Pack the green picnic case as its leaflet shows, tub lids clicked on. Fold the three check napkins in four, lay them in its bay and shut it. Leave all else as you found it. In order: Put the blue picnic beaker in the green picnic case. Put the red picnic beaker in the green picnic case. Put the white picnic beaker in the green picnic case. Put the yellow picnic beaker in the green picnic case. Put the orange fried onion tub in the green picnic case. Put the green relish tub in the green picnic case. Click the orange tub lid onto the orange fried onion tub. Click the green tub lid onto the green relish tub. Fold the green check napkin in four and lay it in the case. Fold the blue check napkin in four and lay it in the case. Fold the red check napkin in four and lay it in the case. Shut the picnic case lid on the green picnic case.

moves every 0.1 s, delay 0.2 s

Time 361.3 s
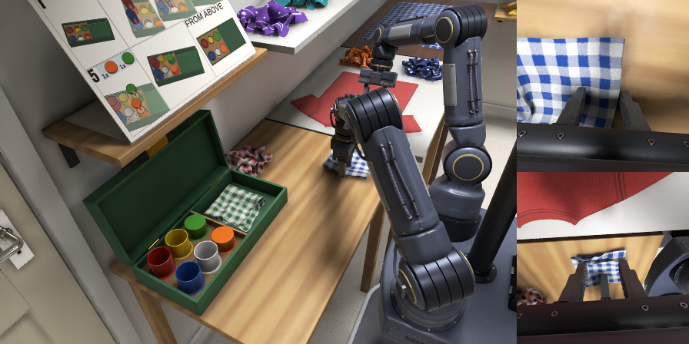C540 R579677530479590461587500452041e614594484 L552703485503600505452506413045e548608413

hold
hold
L501501499
L501502499
L501504499
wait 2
L501503499501500499494
hold
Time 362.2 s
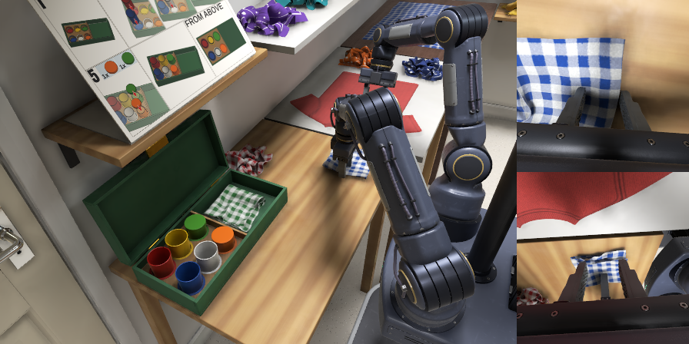C540 R579677530479590461587500452041e614594484 L552703485503600505452506412045e548608413

L501503500501500499490
hold
L503502503502500499493
hold
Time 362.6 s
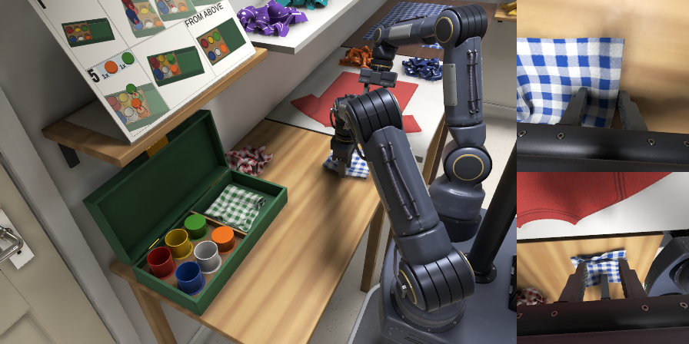C540 R579677530479590461587500452041e614594484 L552703485503600505452506412036e548608413

L503502502502501499495
L503502502
L503502502502500498495
hold
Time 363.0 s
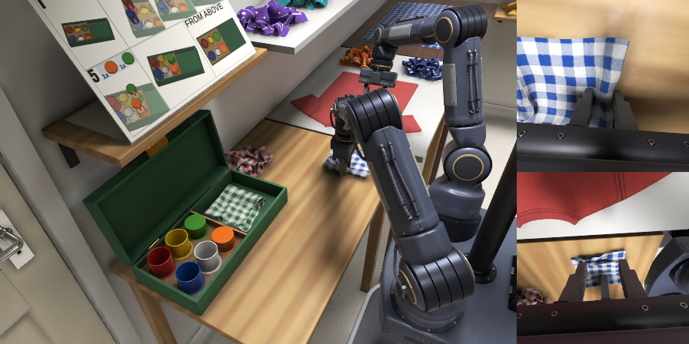C540 R579677530479590461587500452041e614594484 L552703485503600506452507413025e548608413

L503502501502500499495
L503502502
L503502501502500499494
L503502502
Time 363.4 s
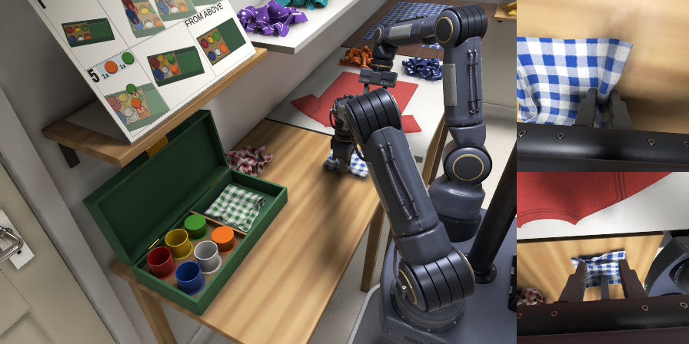C540 R579677530479590461587500452041e614594484 L552703486504600507452508413017e548608412

L502502501502500499496
hold
L501503500
hold
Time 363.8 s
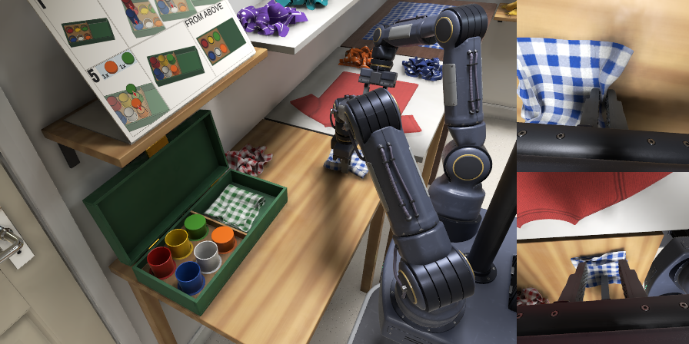C540 R579677530479590461587500452041e614594484 L553703487505599510452511413009e547608412

hold
L501502500
hold
hold
L501503499
hold
hold
L501502499
hold
L501503499
hold
hold
L501502499
hold
L501503499
hold
hold
hold
hold
L501502499
hold
L501503499
hold
hold
hold
L501502499
hold
L501503499
hold
hold
hold
hold
L501502499
hold
L501503499
hold
hold
hold
L501502499
hold
L501503499
hold
hold
hold
hold
L501502499
hold
L501503499
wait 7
L501495499498500501500
L502490499497501502500
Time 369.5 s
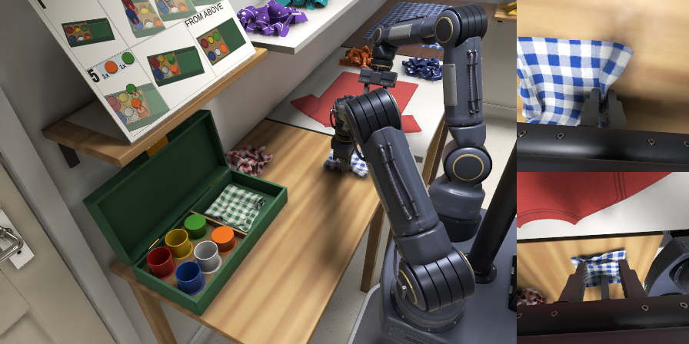C540 R579677530479590461587500452041e614594484 L553703487505599510452511413009e547608412

L502483500495501503495
L501478499493500504500
L500474500495501503500
L499474499498502501500
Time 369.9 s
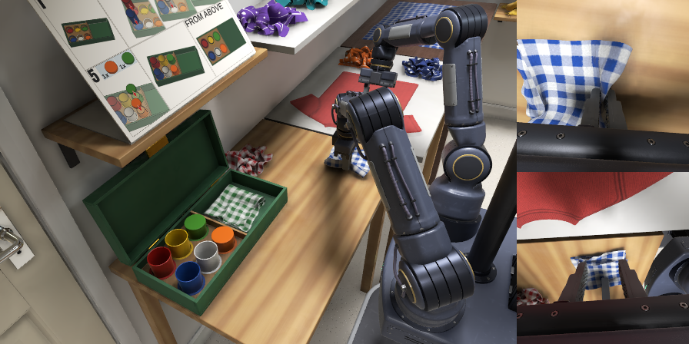C540 R579677530479590461587500452041e614594484 L554700487503600506452506413007e549608413

L498473498500502500500
L499474497500502500500
L498474497500503500500
L496475495500503500500
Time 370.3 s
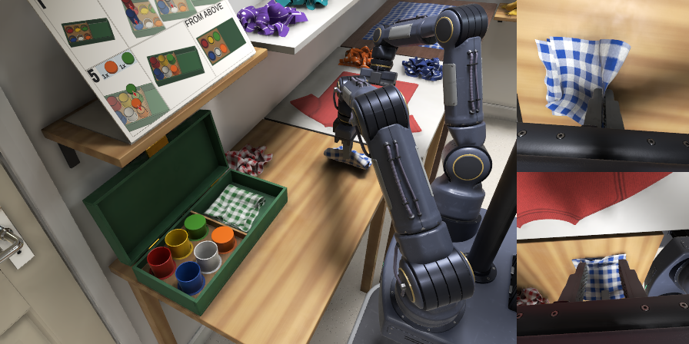C540 R579677530479590461587500452041e614594484 L553689487501600501450501413002e551606412

L494475493500505501500
L492477490501508502500
L490479487501510502500
L489480486501509502500
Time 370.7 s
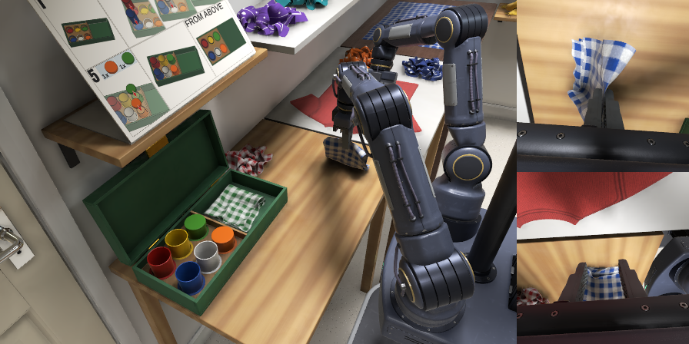C540 R579677530479590461587500452041e614594484 L552679486500600501446501416002e551604408

L490483487501508502500
L491485488501507502500
L493488490500506502500
L496492493500504501500
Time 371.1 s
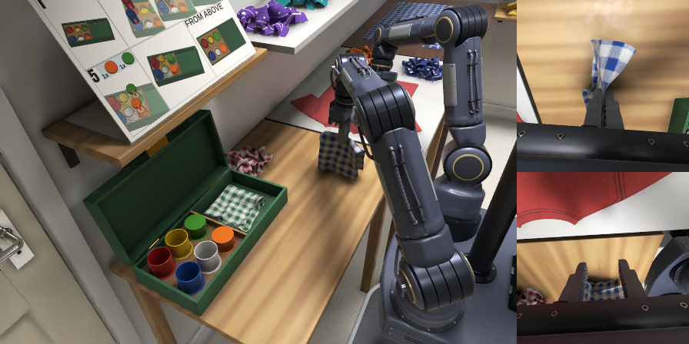C540 R579677530479590461587500452041e614594484 L548671481498600502435500424002e550600402

L498496497
L499498498
hold
hold
